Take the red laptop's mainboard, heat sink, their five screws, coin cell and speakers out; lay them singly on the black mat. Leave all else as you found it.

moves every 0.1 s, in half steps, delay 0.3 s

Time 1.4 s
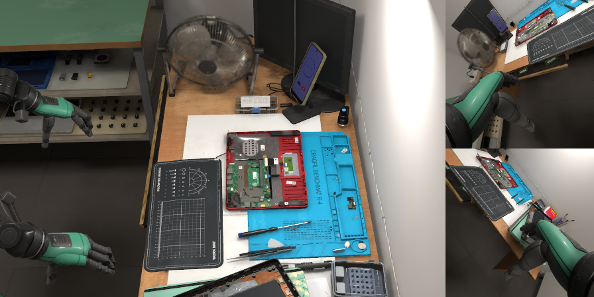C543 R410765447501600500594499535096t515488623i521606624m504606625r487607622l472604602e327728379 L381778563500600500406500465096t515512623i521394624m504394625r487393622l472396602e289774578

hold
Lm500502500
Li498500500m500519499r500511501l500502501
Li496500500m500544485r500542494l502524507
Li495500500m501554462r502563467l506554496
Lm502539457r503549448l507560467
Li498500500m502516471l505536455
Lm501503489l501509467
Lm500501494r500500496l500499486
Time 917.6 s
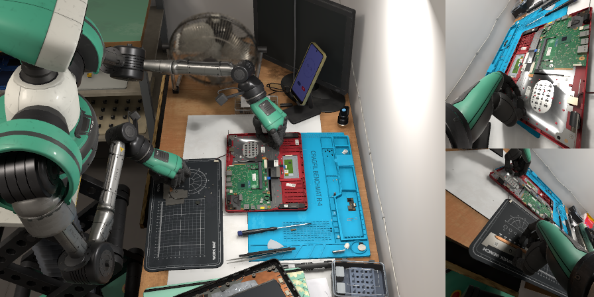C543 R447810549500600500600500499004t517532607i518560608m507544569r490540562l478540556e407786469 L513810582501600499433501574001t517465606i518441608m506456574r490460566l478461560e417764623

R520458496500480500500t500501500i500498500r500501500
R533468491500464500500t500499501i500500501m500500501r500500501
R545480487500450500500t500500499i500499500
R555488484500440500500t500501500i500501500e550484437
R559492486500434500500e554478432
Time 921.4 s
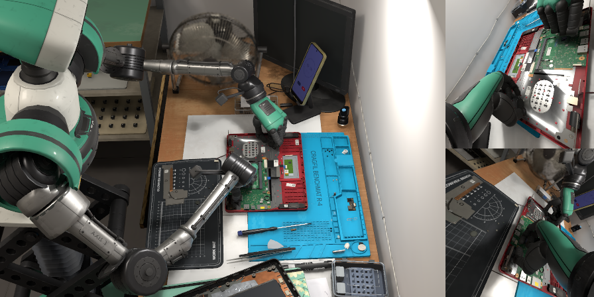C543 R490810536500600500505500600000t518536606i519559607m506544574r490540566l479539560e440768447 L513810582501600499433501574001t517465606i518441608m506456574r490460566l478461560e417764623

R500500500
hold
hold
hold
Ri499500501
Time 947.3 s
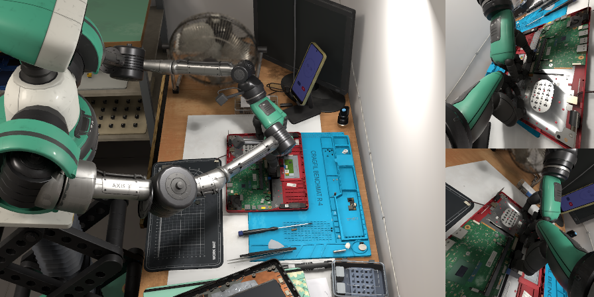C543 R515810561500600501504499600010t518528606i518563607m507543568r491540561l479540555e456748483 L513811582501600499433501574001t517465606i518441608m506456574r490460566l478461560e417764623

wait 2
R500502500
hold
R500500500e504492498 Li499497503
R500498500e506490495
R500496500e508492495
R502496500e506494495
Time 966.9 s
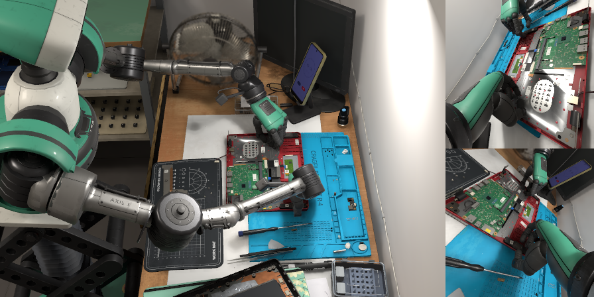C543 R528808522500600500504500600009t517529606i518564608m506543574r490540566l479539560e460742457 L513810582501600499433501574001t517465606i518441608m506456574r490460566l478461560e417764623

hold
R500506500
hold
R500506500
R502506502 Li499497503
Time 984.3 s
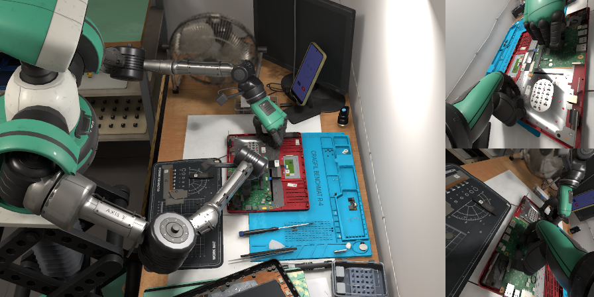C543 R497810542500600500504500600011t517528606i518564607m506544573r490541565l478539559e457746447 L513810582501600499433501574001t517465607i518441608m507456575r490460566l479461560e417764623

Ri503486493m500500497l500500498
Rm500500497r500500497l500500498
hold
Rm500500497r500501497l500501498
hold
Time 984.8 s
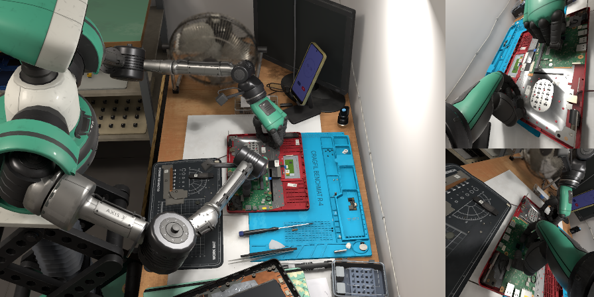C543 R497810541500600500504500600010t517528607i518564608m506544568r490541561l479540555e457746447 L513810582501600499433501574001t517465607i518441608m507456575r490460566l479461560e417764623

Rm500500497r500501498l500501498
R502500500
R500502500
Rm500501499r499501499l500501499
R498500500
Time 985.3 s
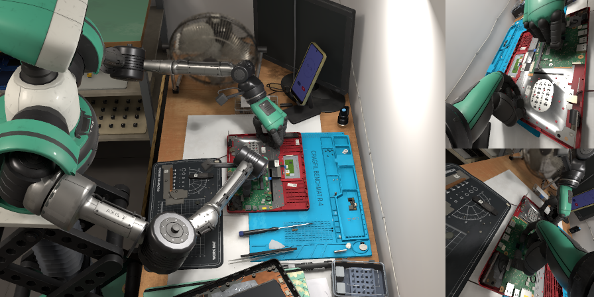C543 R497810541500600500504500600010t518529607i519564608m506544564r490542557l478541552e457746447 L513810582501600499433501574001t517465606i518441608m507456575r490460566l479461560e417764623

R498498500
R500496500
R500492500 Li499498503
R500490500 Lt500499500
R500490500
R500492500
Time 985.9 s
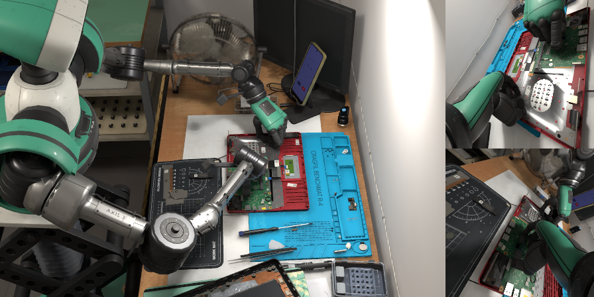C543 R497809541500600500504500600010t518529607i519564608m506545563r490542556l478542551e457746447 L513811582501600499433501574001t517465606i518441608m507456575r490460566l479461560e417764623

hold
hold
Li499497502
hold
hold
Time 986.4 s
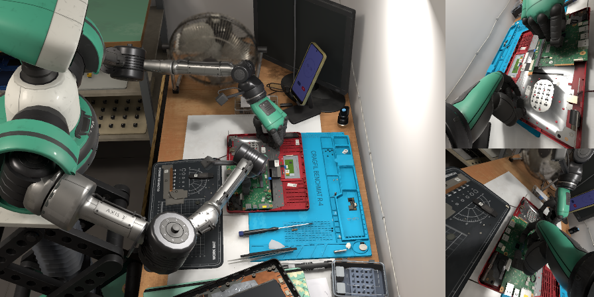C543 R497808541500600500504500600010t517529608i519564608m506545563r490542556l478542551e457745447 L513810582501600499433501574001t517464606i518442608m507456574r490460566l479461560e417764623

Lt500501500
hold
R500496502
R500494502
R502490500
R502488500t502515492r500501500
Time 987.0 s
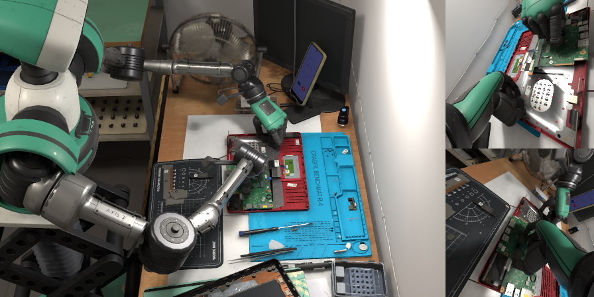C543 R497807541500600500504500600010t517529608i519564608m506545563r490542556l478542551e457745447 L513810582501600499433501574001t517465606i518441608m507456575r490460566l479461560e417764623

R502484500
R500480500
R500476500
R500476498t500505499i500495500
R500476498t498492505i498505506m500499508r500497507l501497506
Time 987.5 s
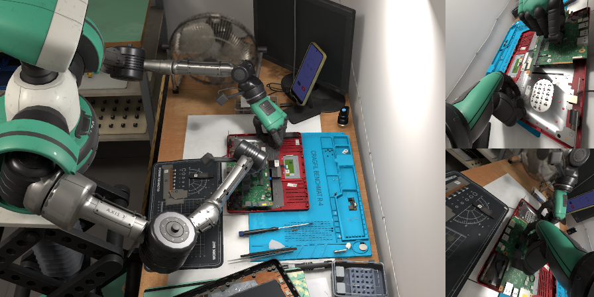C543 R497804541500600500504500600000t519540602i520553602m506545563r490543556l478542551e457744446 L513810582501600499433501574001t517465606i518441608m507456575r490460566l479461560e417764623

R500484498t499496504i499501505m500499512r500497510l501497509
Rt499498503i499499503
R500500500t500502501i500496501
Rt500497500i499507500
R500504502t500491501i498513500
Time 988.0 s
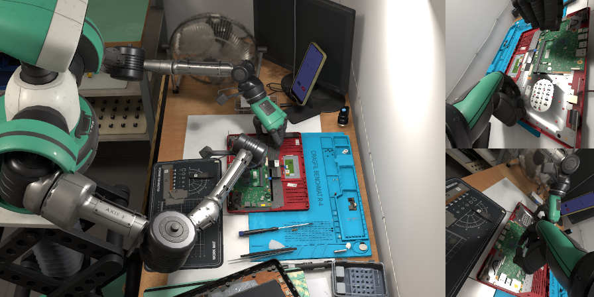C543 R497799541500600500504500600000t518536606i519554608m506544573r490540565l479539559e458742445 L513810582501600499433501574001t517465606i518441608m507456575r490460566l479461560e417764623

R500508504t499489501i498514500 Li499497503
R501514506t500492500i499508500
R501518506t500497499
R501520508t500499499
R503522508
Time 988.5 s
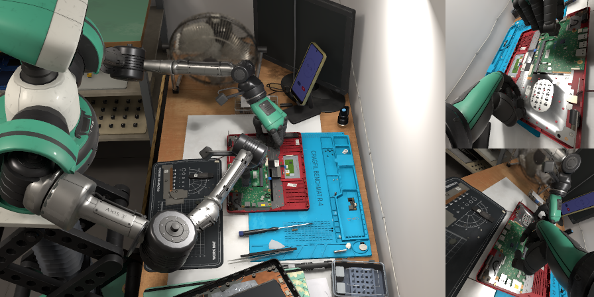C543 R497800541500600500504500600012t517528607i517566608m506544575r490540566l479539560e458742445 L513810582501600499433501574001t517465606i518441608m507456575r490460566l479461560e417764623

R503520510
R501518508500498500500
R501514506
R500510504
hold
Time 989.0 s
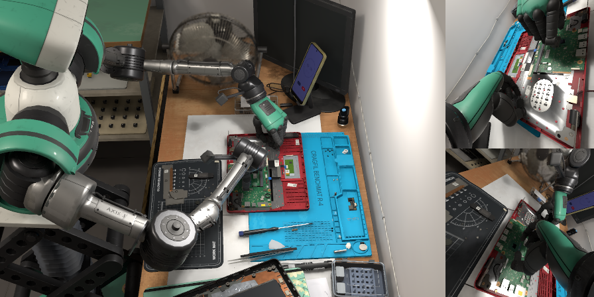C543 R497806544500600500503500600015t517526606i517568608m506544575r490540566l479539560e457745448 L513810582501600499433501574001t517465606i518441608m507456575r490460566l479461560e417764623

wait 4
R502502500
R502506502
R504508502
R504510502
R504510502
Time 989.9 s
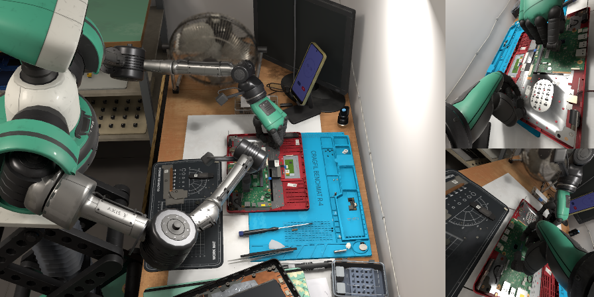C543 R497807544500600500503500600015t517526606i517568608m506544575r490540566l479539560e457746449 L513810582501600499433501574001t517465606i518441608m507456575r490460566l479461560e417764623

R502508502
R502506500
R500506500
R500506500
R500506500
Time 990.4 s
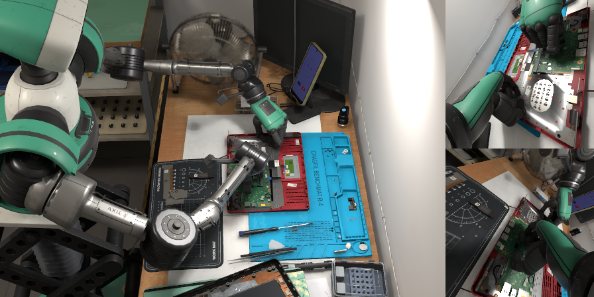C543 R498809544500600500503500600015t517526606i517568608m506544575r490540566l479539560e457747450 L513810582501600499433501574001t517465606i518441608m507456575r490460566l479461560e417764623

R500500500
hold
Ri500501500 Li499497502
Ri500501500
hold
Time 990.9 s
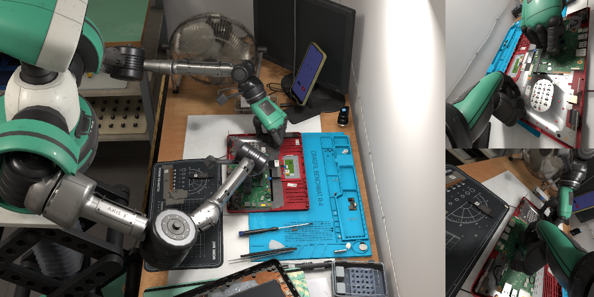C543 R498810544500600500503500600015t517526606i517568608m506544575r490540566l479539560e457747450 L513810582501600499433501574001t517465606i518441608m507456575r490460566l479461560e417764623

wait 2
R502502500
R502504500
R500506500
R500506500
Ri499501501
hold
Ri499501502 Li499497503
Rt500500501
Rt500505500i500496501
hold
Rt500502500i500495500
Rt500499500i500495500
Ri500495500
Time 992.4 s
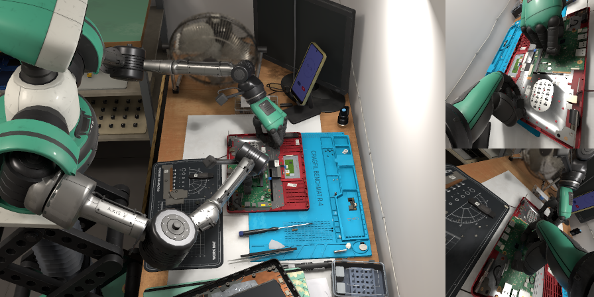C543 R498810544500600500503500600012t517527606i517565607m506544575r490540566l479539560e457747450 L513810582501600499433501574002t517465606i518441608m507456575r490460566l479461560e417764623

Rt500504499i500497499m500500499r500500499l500500499
Rt501511496i501493496m500500497r500500497l500500497 Li499498503
Rt501515494i502488494l501500497
Rm500500497r500500497
R500506500m500500497r500500497l501501498 Li499497502
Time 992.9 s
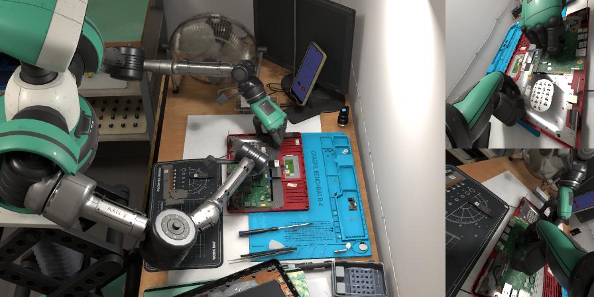C543 R498810544500600500503500600011t517528607i518563608m506544573r490540565l478539558e457747450 L513810582501600499433501574002t517465606i518441608m507456575r490460566l479461560e417764623

Ri502487493m500500497l501500498
Rm500500497r500500497l500500498
Ri503487493m500500497l500500498 L498510500
Rm500500497r500501497l500500498
hold
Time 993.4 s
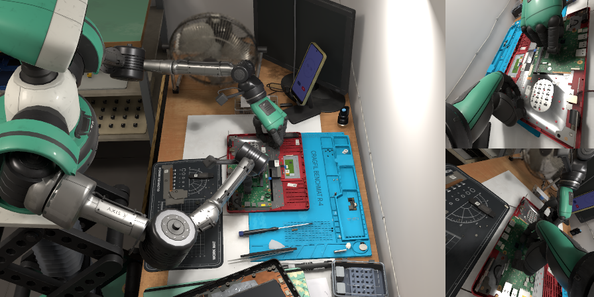C543 R498810544500600500503500600010t517528607i518564608m506544568r490540560l479539555e457747450 L513810582501600499433501574001t517465606i518441608m507456575r490460566l479461560e417764623

Rm500500497r500501498l500501498
hold
R500500500
Rm500501499r500501499l500501499
hold
R498498502
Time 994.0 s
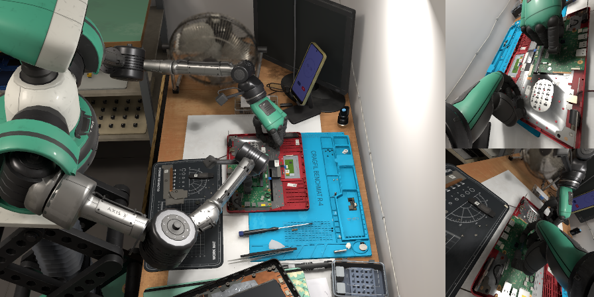C543 R498810544500600500503500600010t518528607i519564608m506544564r490541557l478540552e457747450 L513810582501600499433501574001t517465606i518441608m507456575r490460566l479461560e417764623

R498494502r499501499 Lt500499500
R498490500
R500488500
R500490500
R500490502
R500488500
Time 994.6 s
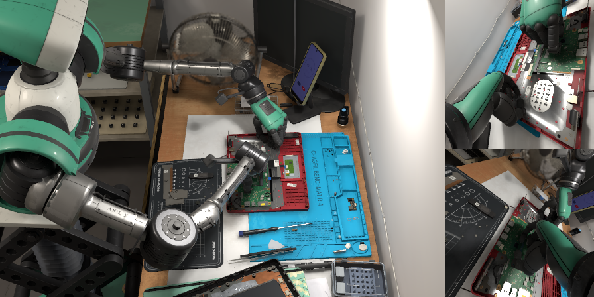C543 R498809544500600500503500600011t518529607i519564608m506545563r490542556l478541551e457747450 L513811582501600499433501574001t517465606i518441608m507456575r490460566l479461560e417764623

R502488500
R502488500
R500490502
hold
R500498500
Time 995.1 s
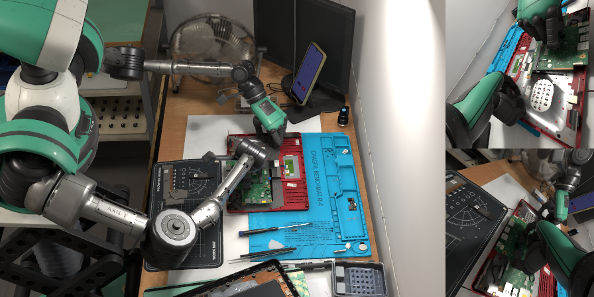C543 R498806544500600500503500600011t518529607i519564608m506545563r489543556l478541551e457746449 L513811582501600499433501574001t517464606i518441608m507456575r490460566l479461560e417764623

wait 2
R502498500
R502496500
R502492500 Li499497503
R500488502
R500484502
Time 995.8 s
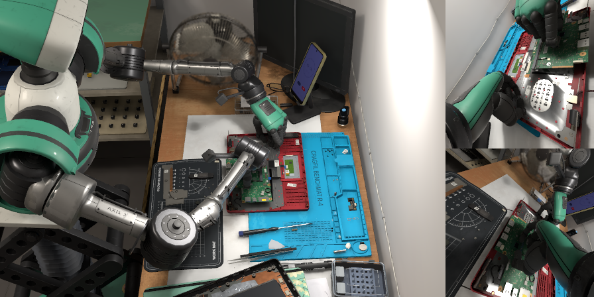C543 R498805544500600500503500600011t518529607i519564608m506545563r489543556l478541551e458745449 L513811582501600499433501574001t517464606i518441608m507456575r490460566l479461560e417764623

R500482500
R500482500
R500482498
R498482496
R493484491
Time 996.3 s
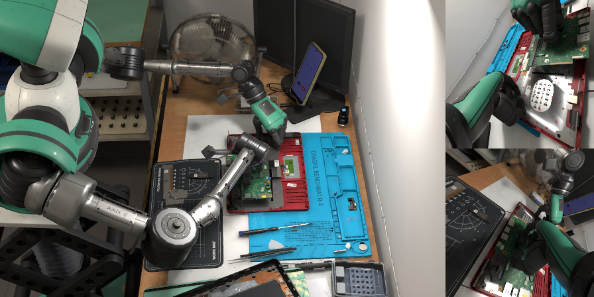C543 R498801544500600500503500600011t518529607i519564608m506545563r489543556l478541551e458744449 L513810582501600499433501574001t517464606i518441608m507456575r490460566l479461560e417764623

R486488485
R482492480
R475496474
R471498471t502513493i501487493r500501500
R469498467
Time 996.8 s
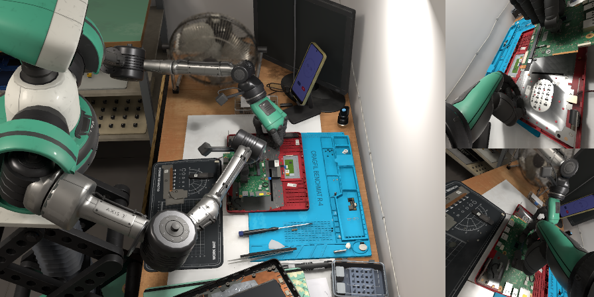C543 R495797541500600500503500600011t518529607i519564608m506545563r489543556l478541551e457743444 L513810582501600499433501574001t517464606i518441608m507456575r490460566l479461560e417764623

R468498465e484492457
R468500465500498500500e484492457
R468500465e482494460
R466500465e478496462
R466500465
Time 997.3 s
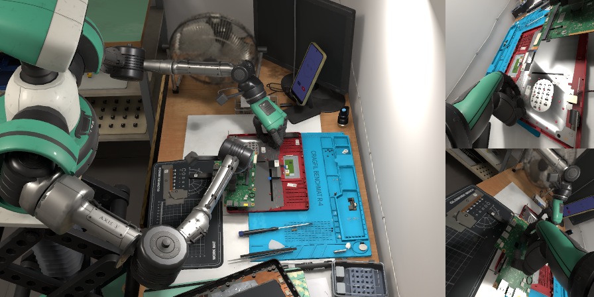C543 R487797533501600500503500600011t519528607i518564608m506545563r490543556l478541551e453742434 L513810582501600499433501574001t517464606i518441608m507456575r490460566l479461560e417764623

R466500465
R466502465
R468500465498498502500
R468500465
R466500465
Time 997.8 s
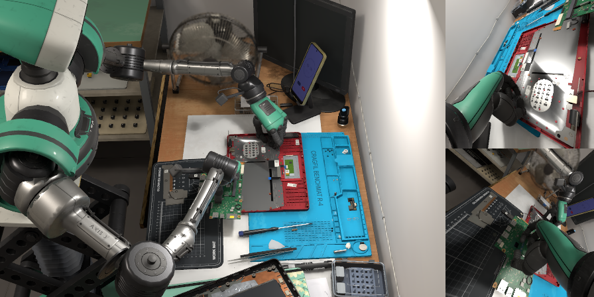C543 R479797525501600500502500600011t519528607i518564608m506545563r490543556l478541551e448741426 L513810582501600499433501574001t517464606i518441608m507456575r490460566l479461560e417764623

R466500465
R466500465
R468498465500498500500
R468500465
R468500465t499513493
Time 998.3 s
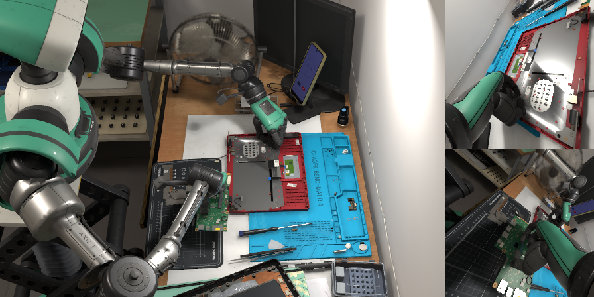C543 R470797515500600500501500600011t519528607i518564608m506545563r490543556l478541551e440739415 L513810582501600499433501574001t517464606i518441608m507456575r490460566l479461560e417764623

R469502469
R473504473
R478510478
R484512481
R491518489
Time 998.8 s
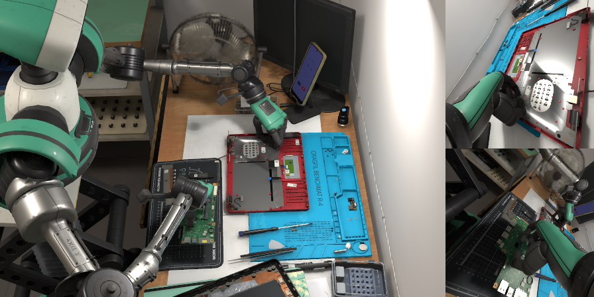C543 R462797506500600500501500600011t519528607i518564608m506545563r490543556l478541551e431736407 L513810582501600499433501574001t517464606i518441608m507456575r490460566l479461560e417764623

R495522494
R498524498
R500524500
R502526502
R502524502
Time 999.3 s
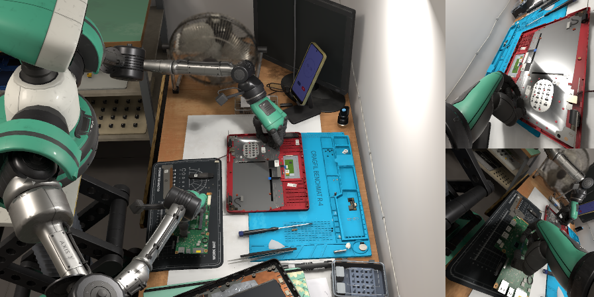C543 R459802504500600500500500600011t519528607i518564608m506545563r490543556l478541551e428737405 L513810582501600499433501574001t517464606i518441608m507456575r490460566l479461560e417764623

R500520500
R500516500
R500512500e504498502
R502506502
R502502502
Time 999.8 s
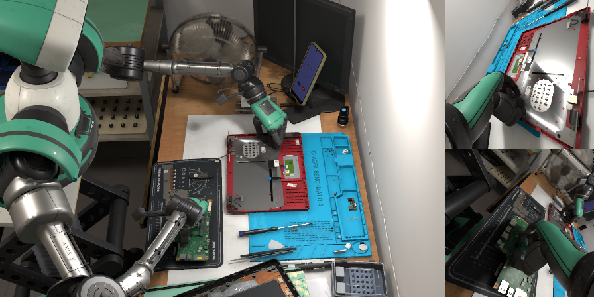C543 R459808504500600500501500600011t519528607i518564608m506545563r490543556l478541551e428738406 L513810582501600499433501574001t517464606i518441608m507456575r490460566l479461560e417764623

hold
R500500500
Rt498513493
hold
R500502502
R500506504
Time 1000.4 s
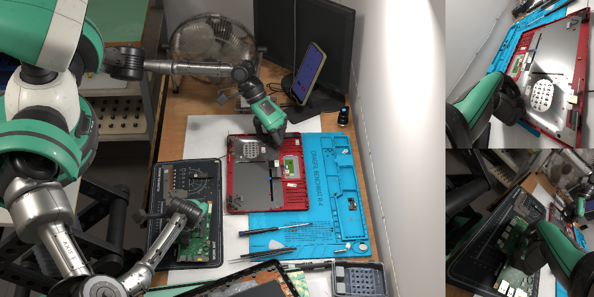C543 R459809504500600500500500600011t519528607i518564608m506545563r490543556l478541551e429738406 L513810582501600499433501574001t517464606i518441608m507456575r490460566l479461560e417764623

R500508504
R502508504
R502506502
R500504502
R500504500
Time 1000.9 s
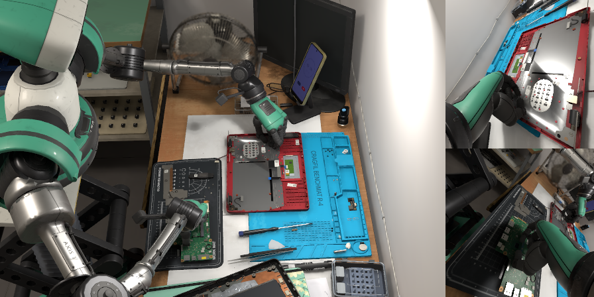C543 R459810504500600500500500600011t516529607i518564608m506545563r490543556l478541551e429739407 L513810582501600499433501574001t517464606i518441608m507456575r490460566l479461560e417764623

R500504500
R500504500
R500504502
R500500500
hold
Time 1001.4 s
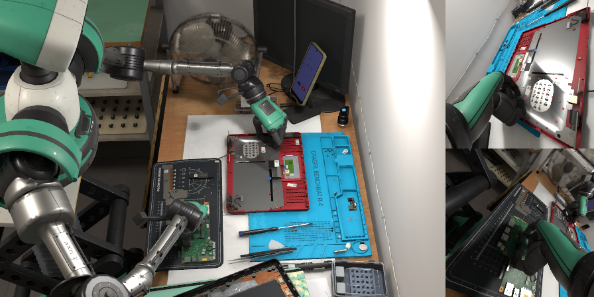C543 R459812504500600500501500600011t516529607i518564608m506545563r490543556l478541551e429740407 L513810582501600499433501574001t517464606i518441608m507456575r490460566l479461560e417764623

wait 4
Rt501508496i501492496
R502500502t500501499i500498499
Rt500499500i500501500
Rt500498500i500502500
Rt500497500i500503500
Rt500497500i500503500
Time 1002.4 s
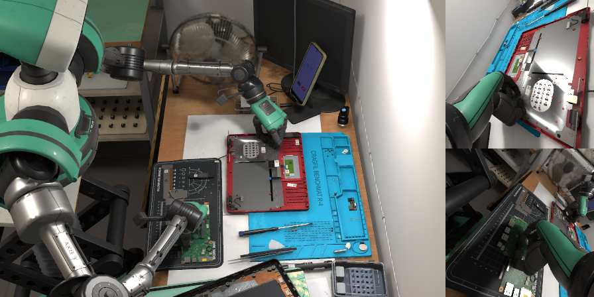C543 R459812504500600500500500600011t516528607i518564608m506545563r490543556l478541551e429740407 L513810582501600499433501574001t517464606i518441608m507456575r490460566l479461560e417764623

R500500500
hold
hold
Ri500501500m500500501
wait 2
R500498500t501505499i500495500m500499511r500497510l501498509
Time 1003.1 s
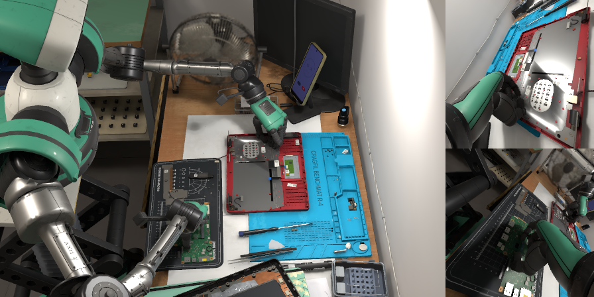C543 R459812504500600500500500600016t516525607i518568608m506545563r490543556l478541551e429740407 L513810582501600499433501574001t517464606i518441608m507456575r490460566l479461560e417764623

R500492500t501506499
R502482500i500495500
R502472502i501495500l500500502
R502460500
R502452500t500501500i500497500
R511450505500506500500t500503500
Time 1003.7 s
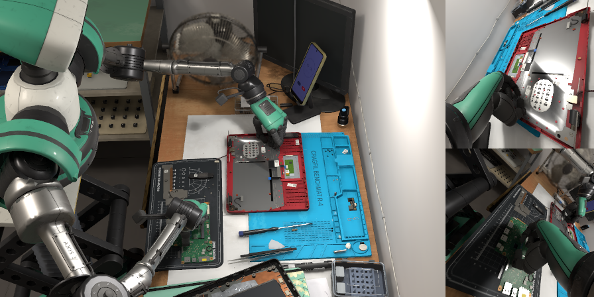C543 R459808504500600500500500600007t517531606i518562608m507544574r490540566l479539560e429739407 L513810582501600499433501574001t517464606i518441608m507456575r490460566l479461560e417764623

R523454512500516500500t500503500
R547466523500534500500t501500500i500498499
R568480533500548500500t501504498i501494497m500500498r500500498l501500498
R583492542500560500500t501500500i500499500m500499500r501500500l501500500
R591498545500568500500t500504499i500497499m500500499r500500499l500500499
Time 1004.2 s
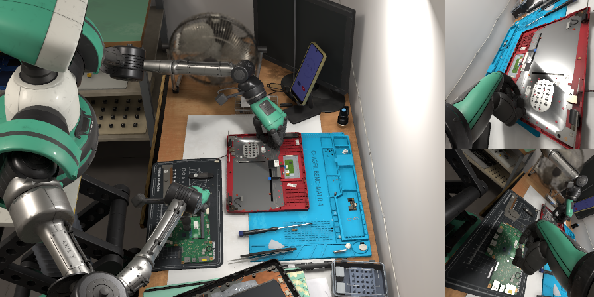C543 R462798506500600500508500600003t517533606i518559608m507544574r490540566l478539560e430736406 L513810582501600499433501574001t517464606i518441608m507456575r490460566l479461560e417764623

R595500547500570500500t499500501i499503501m500500501r500500501l500500501
R597498547500570498500e551532565
R597498547500570498500t500499501r500500501e552530573
R595500547500570498500e549530584
R593506547500566498500e545528590
